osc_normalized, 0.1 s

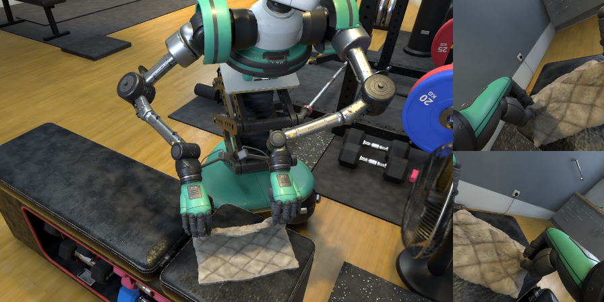R 568 -312 551, 23 6 -97, 97 -2 23, 0, tips 16 30 124, 21 45 124, 3 44 124, -12 47 122, -28 49 109. L 573 -114 551, 22 -8 -97, -98 2 -22, 0, tips 15 -31 124, 21 -46 124, 5 -44 124, -13 -46 122, -28 -49 109. Camera 1169 -402 1268, -78 19 -59, 23 97 1

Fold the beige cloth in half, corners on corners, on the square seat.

[0.060, -0.005, -0.038, -0.004, -0.074, -0.006, 1.00, 0.000, 0.000, 0.000, 0.000, 0.000, 0.000, 0.000, 0.000, 0.000, 0.000, 0.000, 0.000, 0.000, 0.000, 0.000, 0.059, -0.001, -0.040, 0.001, -0.062, 0.000, 1.00, 0.000, 0.000, 0.000, 0.000, 0.000, 0.000, 0.000, 0.000, 0.000, 0.000, 0.000, 0.000, 0.000, 0.000, 0.000]
